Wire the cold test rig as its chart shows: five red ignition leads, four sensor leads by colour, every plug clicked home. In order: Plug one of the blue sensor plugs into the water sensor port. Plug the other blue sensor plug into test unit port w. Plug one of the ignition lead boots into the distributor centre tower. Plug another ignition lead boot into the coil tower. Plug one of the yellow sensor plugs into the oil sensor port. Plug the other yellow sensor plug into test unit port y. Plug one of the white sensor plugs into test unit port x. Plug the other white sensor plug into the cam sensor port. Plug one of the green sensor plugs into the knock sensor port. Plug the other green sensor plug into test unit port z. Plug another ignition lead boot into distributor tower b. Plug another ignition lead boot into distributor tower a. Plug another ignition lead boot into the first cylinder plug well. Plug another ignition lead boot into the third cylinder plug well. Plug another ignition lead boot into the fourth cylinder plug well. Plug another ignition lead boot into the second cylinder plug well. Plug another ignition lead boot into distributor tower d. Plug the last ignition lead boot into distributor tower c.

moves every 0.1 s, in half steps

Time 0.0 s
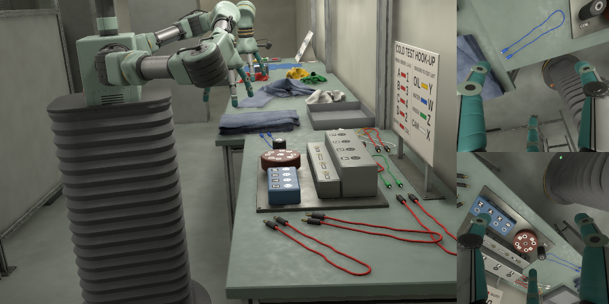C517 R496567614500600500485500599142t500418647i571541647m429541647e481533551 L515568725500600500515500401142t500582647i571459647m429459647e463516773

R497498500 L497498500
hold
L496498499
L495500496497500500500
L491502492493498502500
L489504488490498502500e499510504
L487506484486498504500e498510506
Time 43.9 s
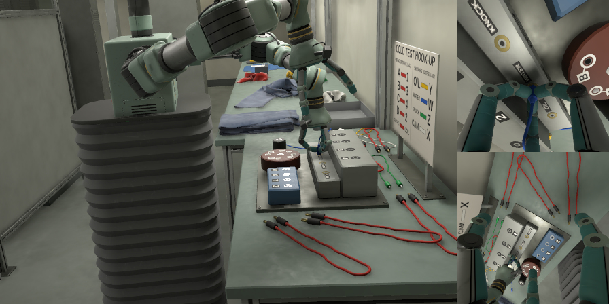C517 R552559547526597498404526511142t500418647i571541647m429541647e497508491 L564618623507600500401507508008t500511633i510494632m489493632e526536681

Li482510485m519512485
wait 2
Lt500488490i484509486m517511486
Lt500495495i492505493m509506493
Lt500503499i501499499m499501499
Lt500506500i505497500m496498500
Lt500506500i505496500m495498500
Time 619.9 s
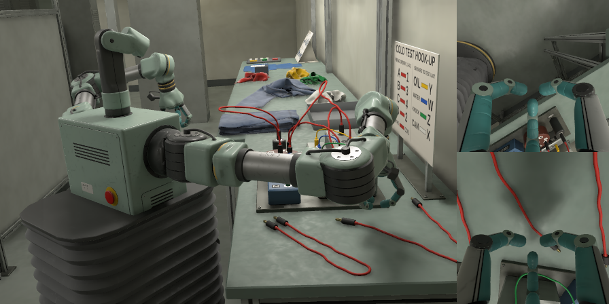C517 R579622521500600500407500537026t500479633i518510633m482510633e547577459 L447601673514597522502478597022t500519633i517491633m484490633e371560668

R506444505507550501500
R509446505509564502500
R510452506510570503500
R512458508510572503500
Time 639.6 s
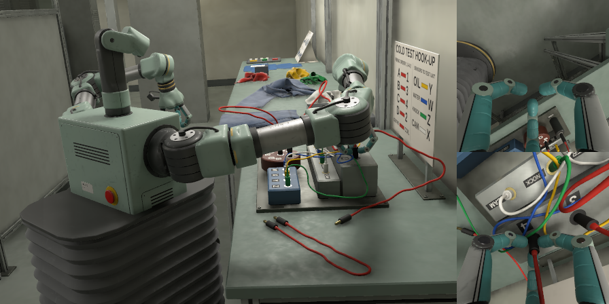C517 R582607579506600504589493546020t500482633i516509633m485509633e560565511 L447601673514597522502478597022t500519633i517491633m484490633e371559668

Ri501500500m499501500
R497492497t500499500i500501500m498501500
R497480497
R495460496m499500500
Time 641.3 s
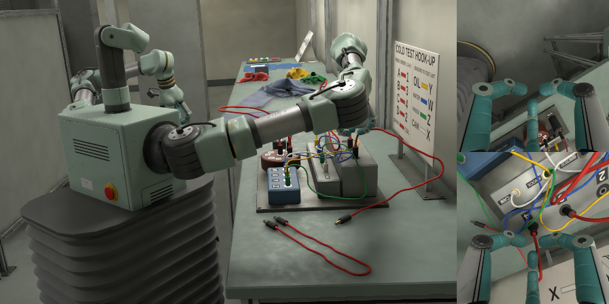C517 R581592579506600503589493546022t500481633i516510633m483509632e559555512 L447597673514597522502478597022t500519633i517491633m484490633e371557668

R498442499e501448508 L497442497e504450501
R498432499e498440509 L498432499e504442501
R498434499e499442507 L498436499e504442501
R498436499e499442507 L498436499e504442501
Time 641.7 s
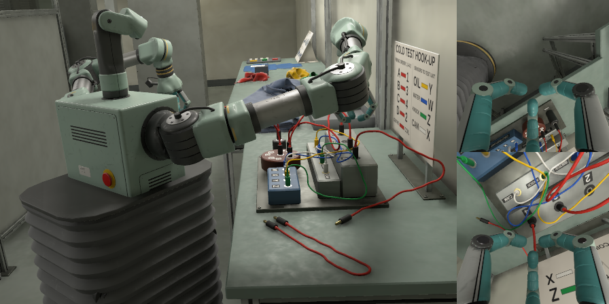C517 R581582579506600503589493546022t500481633i516510633m484510632e559546512 L447587673514597522502478597022t500519633i517491633m484490633e371548667

R497442497e500446506 L498440499e504444501
R498442499e500446506 L498442499e504446501
R497442497e500446506 L498442499e504446501
R498442499e500448506 L498444499e504448501
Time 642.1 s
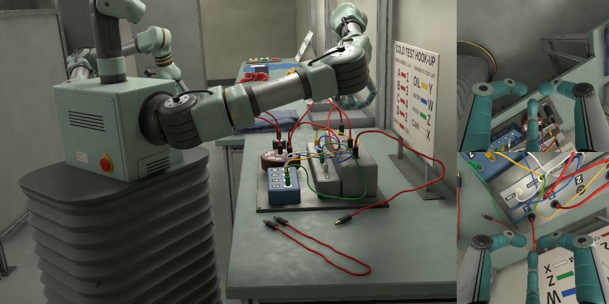C517 R581573579506600503589493546022t500481633i516510633m484510632e559537512 L447578673514597522502478597022t500519633i517491633m484490633e371539667

R497442497e499446507 L498442499e504446501
R498446499e499452507 L498446499e504452501
R498452499e500456506 L497450497e504456501
R498452499e502456507 L497452497e506456502
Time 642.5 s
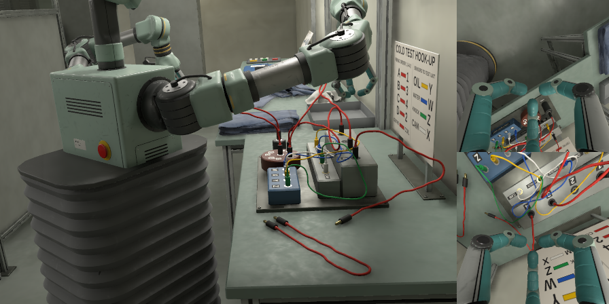C517 R581565579506600503589493546022t500481633i516510633m484510632e558529512 L447570673514597522502478597022t500519633i517491633m484490633e371530667

R498444499e501448508 L497444497e506448502
R497440497e500444506 L498440499e506444502
R497438497e499442507 L498438499e504442501
R497442497e499446507 L498442499e504446501
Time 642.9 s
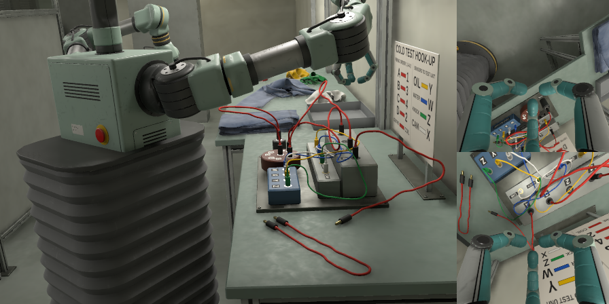C517 R581556579506600503589493546022t500481633i516510633m484510632e559520512 L447561673514597522502478597022t500519633i517491633m484490633e371521667

R498444499e501450508 L498446499e504450501
R498444499e501450508 L500446497e506450502
R498440499e501446508 L500442497e506446502
R497438497e499444507 L500438497e506442502
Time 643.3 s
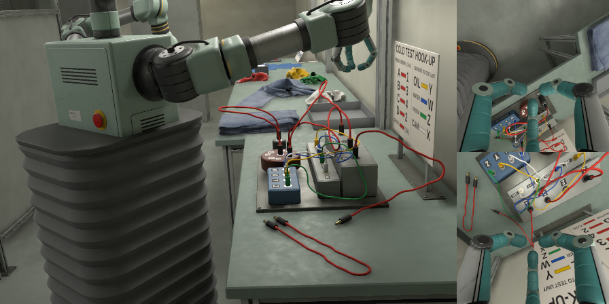C517 R581547579506600503589493546022t500481633i516510633m484510632e559511512 L447552673514597522502478597022t500519633i517491633m484490633e371513667

R497442497e500446506 L497440497e504444501
R497442497e500446506 L497440497e504446501
R497444497e501446508 L497444497e504448501
R498444499e501448508 L498444499e506450502
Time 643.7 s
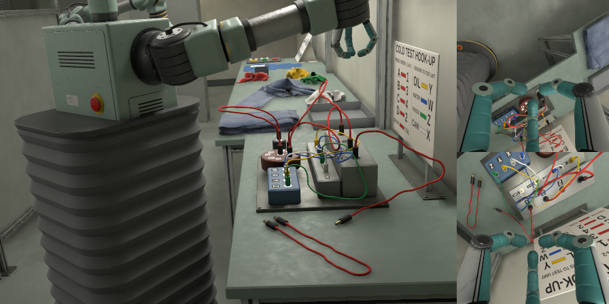C517 R581538579506600503589493546022t500481633i516510633m484510632e559502512 L447543673514597522502478597022t500519633i517491633m484490633e371503667

R498448499e502450507 L498448499e506450502
R498454499e502454507 L498454499e505454504
R497464497e503464505 L498464499e503462503
R497476497 L497476497
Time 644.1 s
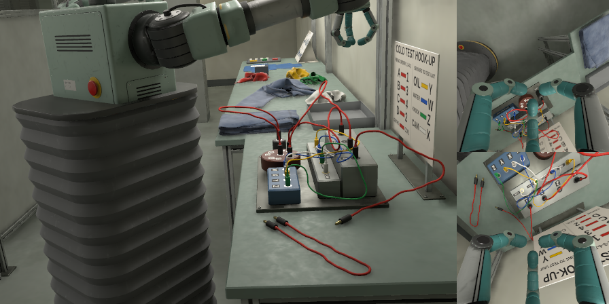C517 R581532579506600503589493546022t500481633i516510633m484510632e559494512 L447536673514597522502478597022t500519633i517491633m484490633e371495668

L497488497
hold
hold
hold
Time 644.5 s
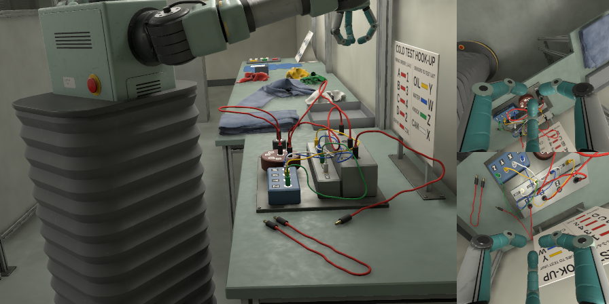C517 R581531579506600503589493546022t500481633i516510633m484510632e559493512 L447535673514597522502478597022t500519633i517491633m484490633e371494668

hold
R485486496503498497500
R467476493505492494500
R432476490509486489500
R404484487511480483500
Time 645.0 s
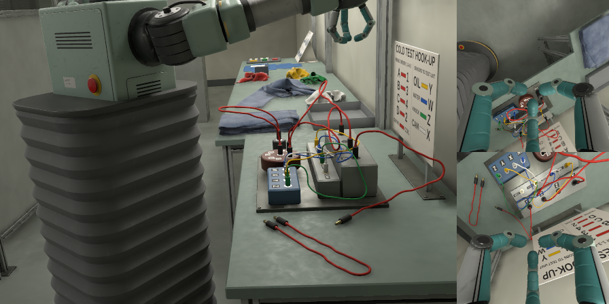C517 R577528578509599506587489549022t500481633i516510633m484510632e559492509 L447535673514597522502478597022t500519633i517491633m484490633e371494668

R382504484513478482500
R382522484511478481500
R405538488510482485500
R438544492506488490500
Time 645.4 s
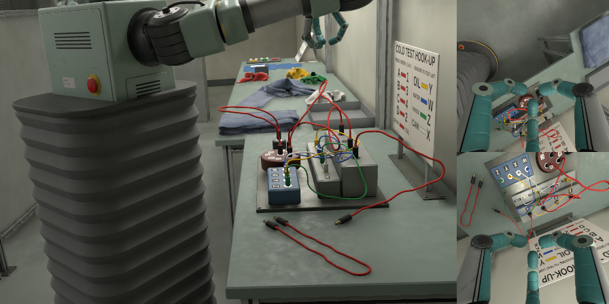C517 R559531576519597514579477557022t500481633i516510633m484510632e559493501 L447535673514597522502478597022t500519633i517491633m484490633e371494668

R470534495504492495500
hold
hold
hold
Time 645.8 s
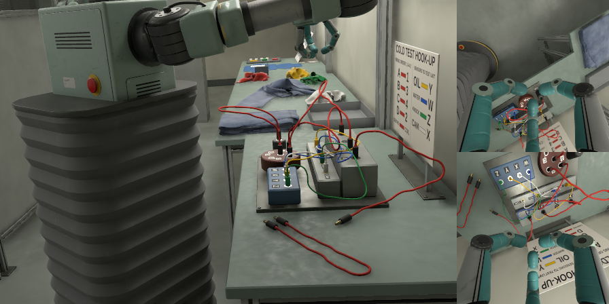C517 R556535576520597516576474560022t500481633i516510633m484510632e559496500 L447535673514597522502478597022t500519633i517491633m484490633e371494668

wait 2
R497496497
hold
R498496496
hold
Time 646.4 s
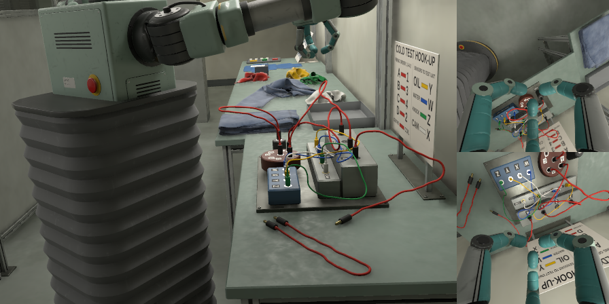C517 R556535576520597516576474560022t500481633i516510633m484510632e559496500 L447535673514597522502478597022t500519633i517491633m484490633e371494668

hold
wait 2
B500500498
B500502494
B500504488
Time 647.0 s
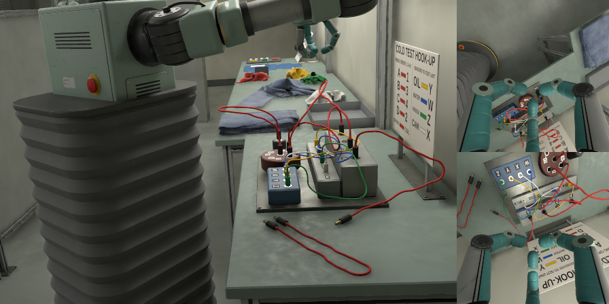C517 R556535575520597516576474559022t500481633i516510633m484510632e559496499 L448535673514597522502478597022t500519633i517491633m484490633e371494668

B501506480
B501508473
B501510466
B501512460
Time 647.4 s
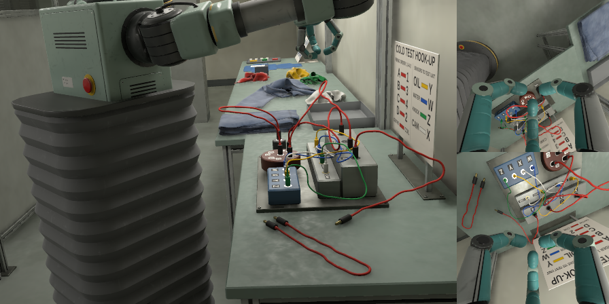C517 R557535568521597514580474554022t500481633i516510633m484510632e554496492 L455535673515597521509478597022t500519633i517491633m484490633e379494674

B502513453
B503515447
B503517441
B503519436
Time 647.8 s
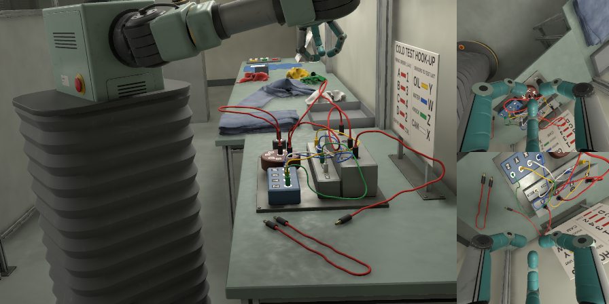C517 R556535555523597512586474543022t500481633i516510633m484510632e543496478 L469535672518597519521478595022t500519633i517491633m484490633e395494683

B503520431
B504521426
B504522422
B504524419
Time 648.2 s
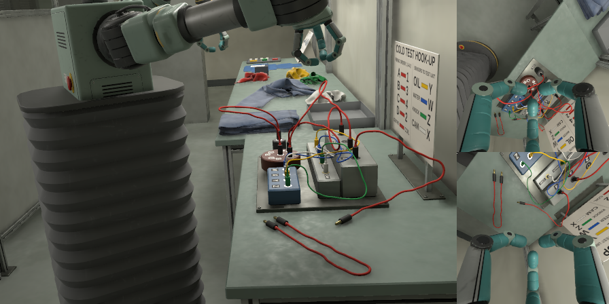C517 R551535533525597506594474523022t500481633i516510633m484510632e523496462 L492535666522597514542478588022t500519633i517491633m484490633e421494693

B504525416
B504525413
B505525410
B505526409
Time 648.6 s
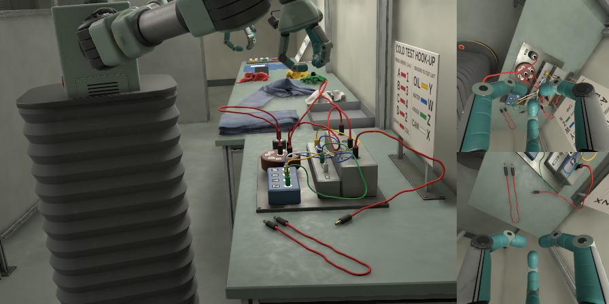C517 R541535510526597500597474500022t500481633i516510633m484510632e497496448 L515535654524597508562478575022t500519633i517491633m484490633e452494697

B505527408
B504526408
B505526408
B505526409
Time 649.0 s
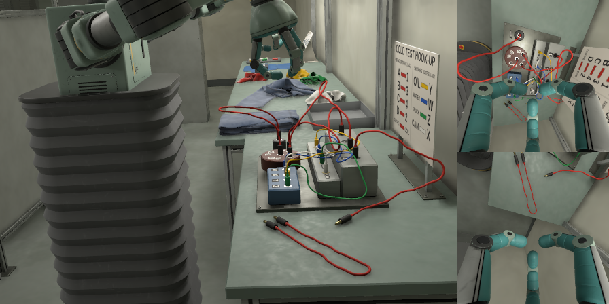C517 R524535490525597494593474475022t500481633i516510633m484510632e466496441 L536535635526597502579478557022t500519633i517491633m484490633e486494693

B505526411
B504525412
B504525415
R497498500 B504524417
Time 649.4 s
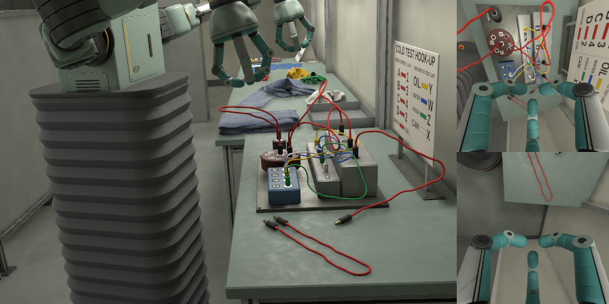C517 R504535474522597488585474453022t500481633i516510633m484510632e435496442 L551535612525597496591478536022t500519633i517491633m484490633e516494681

B504523421
B504521425
B503520430
B503519434
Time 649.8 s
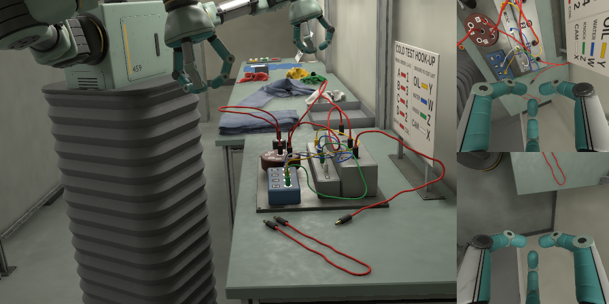C517 R484535466519597483573474436022t500481633i516510633m484510632e409496448 L559535591524597490596478516022t500519633i517491633m484490633e540494665

B503518439
B503516445
B502514452
B501512458
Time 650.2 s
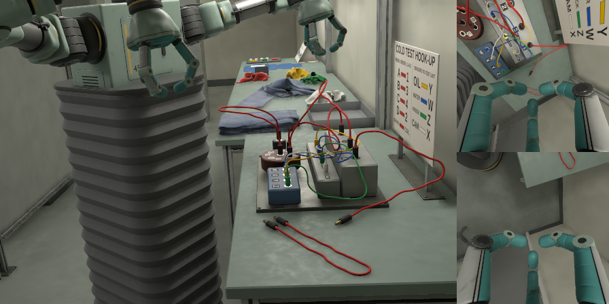C517 R468535462516597480562474426022t500481633i516510633m484510632e392496457 L562535574522597487598478501022t500519633i517491633m484490633e554494650

B501511464
B501509471
B501507478
B501504485
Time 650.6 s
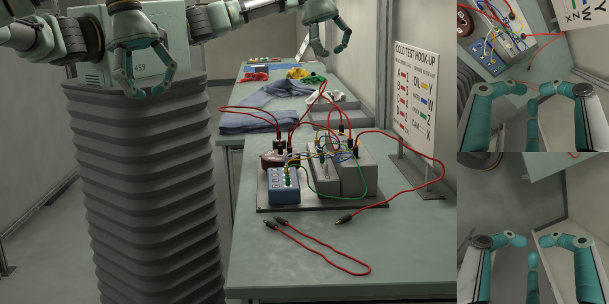C517 R459535462515597479556474421022t500481633i516510633m484510632e383496463 L562535565521597485597478493022t500519633i517491633m484490633e561494641

B500502492
hold
hold
hold
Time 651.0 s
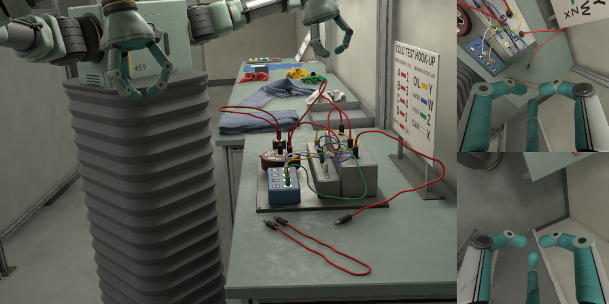C517 R457535462514597479554474420022t500481633i516510633m484510632e381496464 L562535563521597485597478491022t500519633i517491633m484490633e562494640

hold
hold
L499494502i501499500m499500500
L494478498500496503500t500508500i507496500m493496500
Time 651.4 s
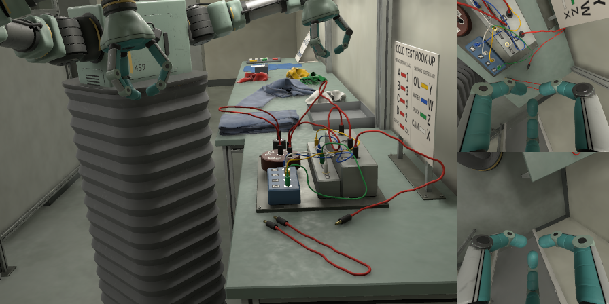C517 R457535462514597479554474420022t500481633i516510633m484510632e381496464 L562535563521597485597478491022t500519633i517491633m484490633e562494640

L485458490500490506500
L461446469501476511500
L435448447501464514500
L413476426503454518500m499500500
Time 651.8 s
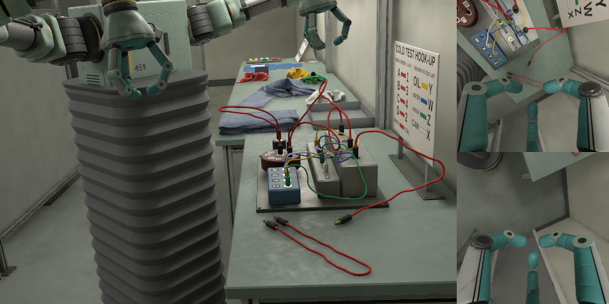C517 R457535462514597479554474420022t500481633i516510633m484510632e381496464 L559530560518597486598482498037t500527633i523487633m477486633e561487634

L404510419503452518500
L404552419504454517500
L412582425504458517500
L421610436504464514500
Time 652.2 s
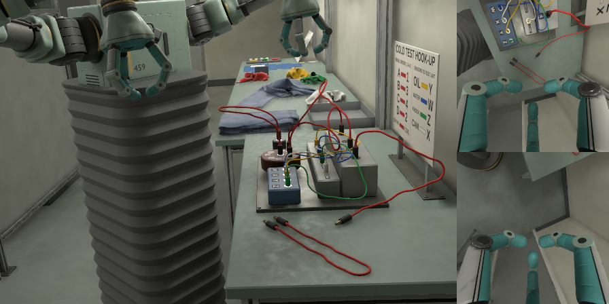C517 R457535461514597479554474420022t500481633i516510633m484510632e381496464 L543534546511599493596492526038t500527633i523487633m477487633e559482617

L432626445504468514500
L441638452502472510500
L448644459502476510500
L458650467502478507500
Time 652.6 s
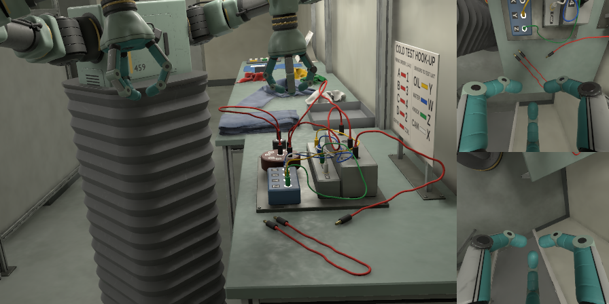C517 R457535461514597479554474420022t500481633i516510633m484510632e381496464 L532555537505600497591497542038t500527633i524487633m477487633e559492603

L462654473502482507500
L470656480503484505500
Re506500500 L475658484502486504500e492622459
L480660486502488504500
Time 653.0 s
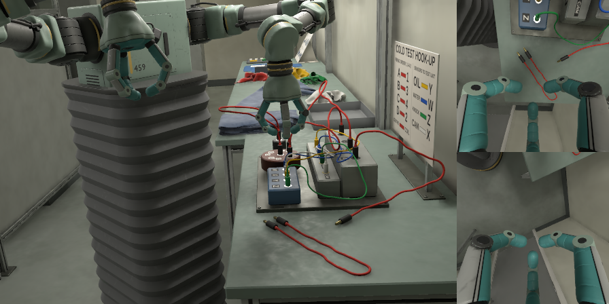C517 R457535461514597479554474420022t500481633i516510633m484510632e381496464 L527581532502600499586499551038t500527633i524487633m477487633e558508594

L485660490500488503500
L490662494500490503500
L491656498499492502500
L494634500
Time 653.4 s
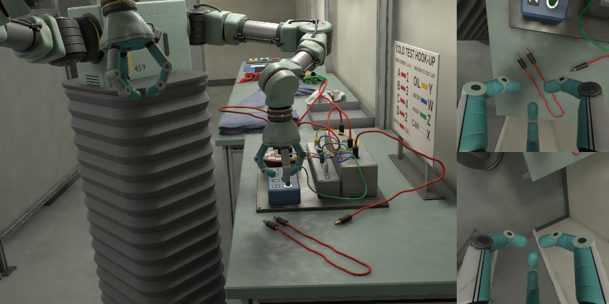C517 R457535461514597479554474420022t500481633i516510633m484510632e381495464 L525604530500600500583500555038t500527633i524487633m477487633e556528590

L497602503
L499560502
hold
hold
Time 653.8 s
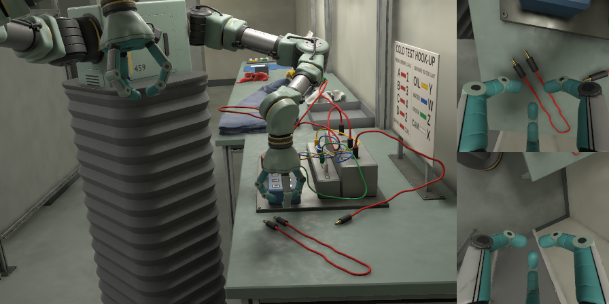C517 R457535461514597479554474420022t500481633i516510633m484510632e381495464 L524621530500600500583500556038t500527633i524487633m477487633e553538590

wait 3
L502498504
hold
hold
L500498506
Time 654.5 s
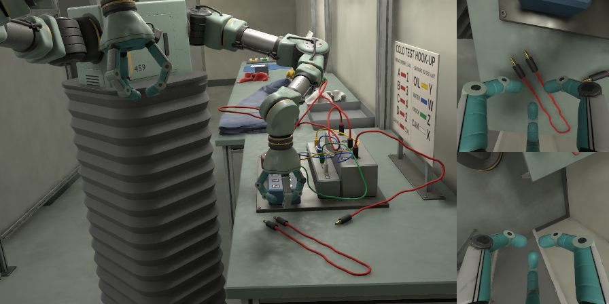C517 R457535461514597479554474420022t500481633i516510633m484510632e381495464 L525621530500600500583500556038t500527633i524487633m477487633e553538590

hold
hold
hold
hold
L497514510500502500500
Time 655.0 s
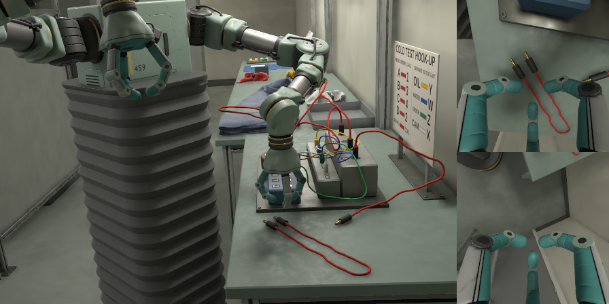C517 R457535461514597479554474420022t500481633i516510633m484510632e381495464 L525621531500600500583500556038t500527633i524487633m477487633e553538591

L493530518500504500500
L489546525500506500500
L488550527500506500500
L487552528500506500500
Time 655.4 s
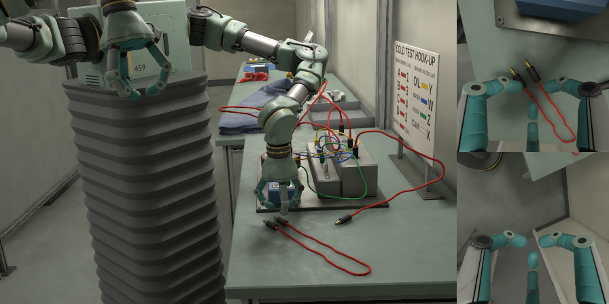C517 R457535461514597479554474420022t500481633i516510633m484510632e381495464 L523628534500600500584500554038t500527633i524487633m477487633e553542592

L490550528500506500500
L492548522
L497544513
L498534506
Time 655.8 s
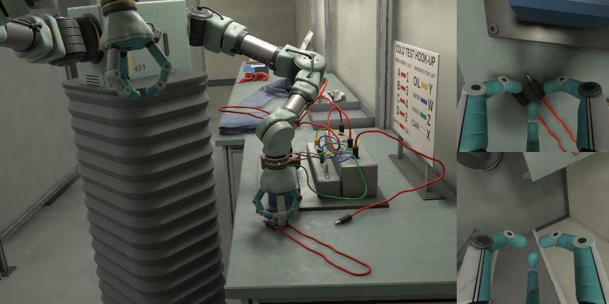C517 R457535461514597479554474420022t500481633i516510633m484510632e381495464 L522636537500600500585500552038t500527633i524487633m477487633e551548594

L499524504t500495500i496502500m504502500
L502514504t500487500i489506500m511506500
L505508507i489506500
L506504508t500490500i490506500m510506500
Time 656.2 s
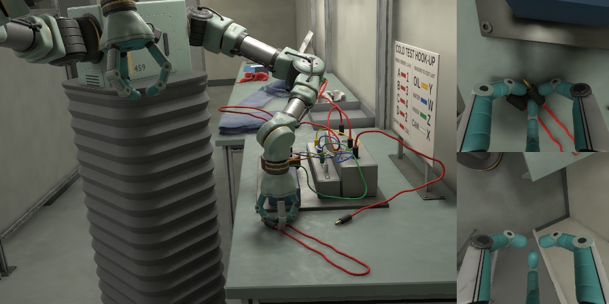C517 R457535461514597479554474420022t500481633i516510633m484510632e381495464 L522638537500600500585500552021t500517634i516490634m484490634e550550594

L508504509t500501498i497502498m503502498
Lt500496496i491506494m508506494
L506504508t500491493i486510490m513509490
L503492505i486510490m513508491
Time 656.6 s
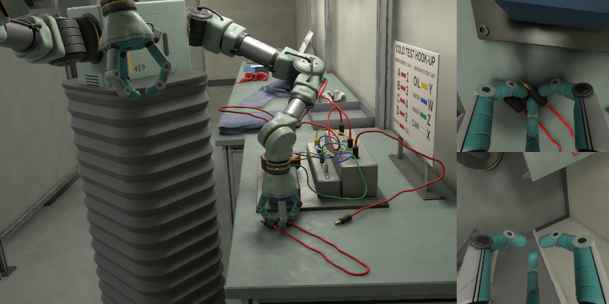C517 R457535461514597479554474420022t500481633i516510633m484510632e381495464 L523639537500600500585500552014t500518632i511490632m490493630e550550595

L503480505500502500500t500490495i488510491
L506476505500516500500m508506494
L510476506500534500500
L516482509500548500500
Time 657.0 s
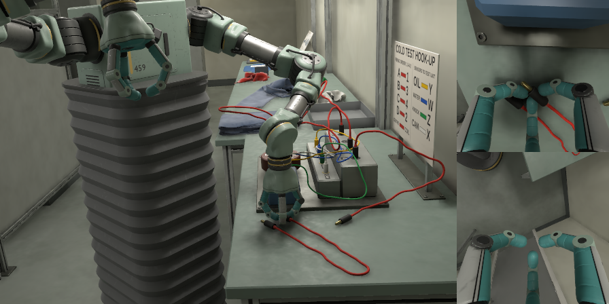C517 R457535461514597479554474420022t500481633i516510633m484510632e381495464 L524636538500600500590500543013t500518633i511490632m491493630e552548596

L521488510500554500500
L522492511500556500500
L525494511500556500500
L528496510500556500500
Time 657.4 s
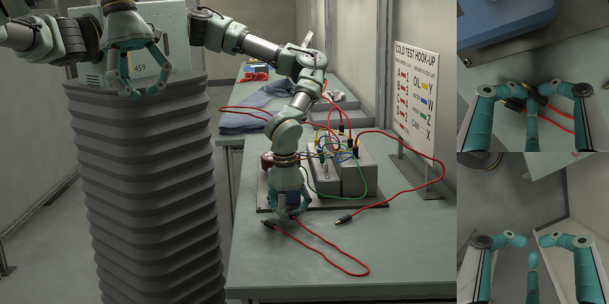C517 R457535461514597479554474420022t500481633i516510633m484510632e381495464 L527635539500600500599500517013t500518633i511490632m491493630e553547598

L529496512500554500500
L529498512500554500500
L529498512500556500500
L529500512500556500500
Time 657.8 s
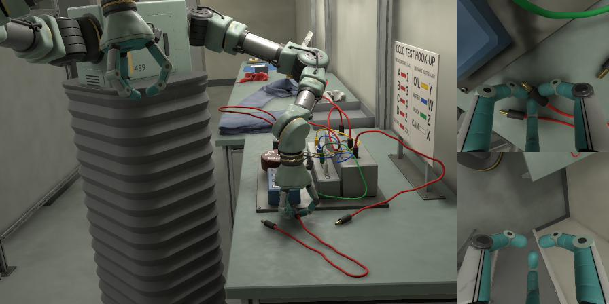C517 R457535461514597479554474420022t500481633i516510633m484510632e381495464 L533635541500600500598500482013t500518633i511490631m491493630e554546600

L527500512500554500500
L518500510500538500500
hold
hold
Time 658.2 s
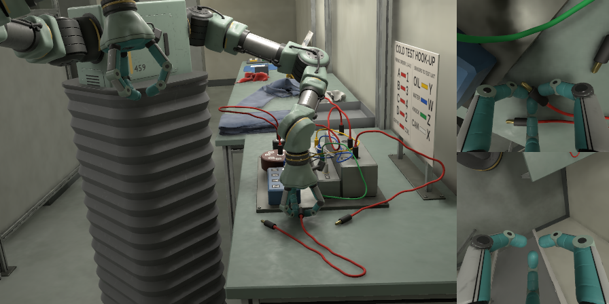C517 R457535461514597479554474420022t500481633i516510633m484510632e381495464 L536635542500600501593500463013t500518633i511490631m491493630e555546602

hold
hold
L507500504497518500500
L515502507497536500500
L521506510500550500500
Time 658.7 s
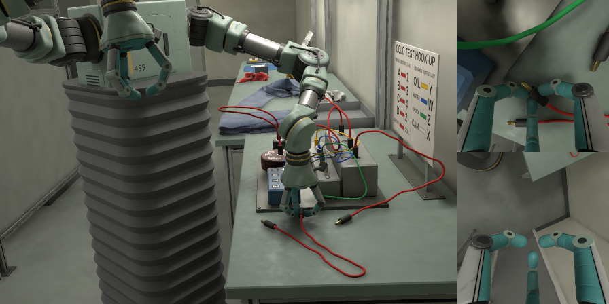C517 R457535461514597479554474420022t500481633i516510633m484510632e381495464 L536636542500600500591500459013t500518633i511490631m491493630e555546603

L522510511500552500500
L516512509500546500500i491510493
L510510506500534500500t500492495i493507494m506505495
L505506504500522500500t500497498i497503498m502502498
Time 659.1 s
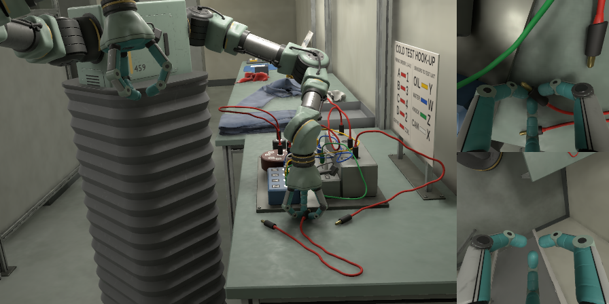C517 R457535461514597479554474420022t500481633i516510633m484510632e381495464 L540638543500600500575500434013t500518633i511490632m490493630e555547605

Lt500501500i501500500m499500500
Lt500502500i502499500m498499500
Lt500503500i503499500m497498500
Lt500503499i504498500m496498500
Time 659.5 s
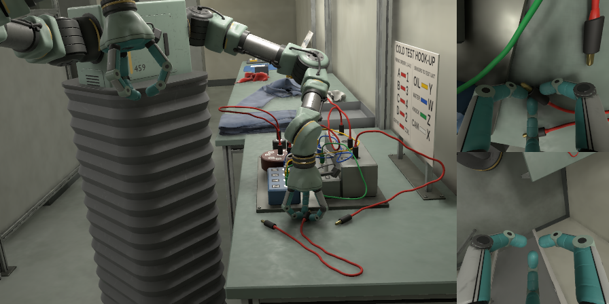C517 R457535461514597479554474420022t500481633i516510633m484510632e381495464 L540638543500600500572500431018t500521633i511489631m488492630e555547604

Lt500508499i511496500m491495501
Li514496501m491496501
Lt500503500i515496502m493497502
Lt500503500i511498503
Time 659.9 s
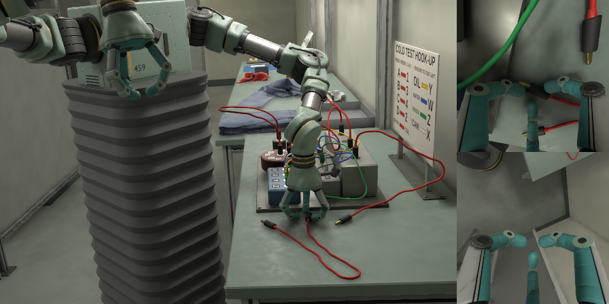C517 R457535461514597479554474420022t500481633i516510633m484510632e381495464 L540638543500600500572500431034t500528632i519488630m480488631e555547604

L502498507t500500501i504499502m498499501
L500482506i500500502
L502464504t500494500i498501502m503502500
L500446503498494499500t500492499i497502501
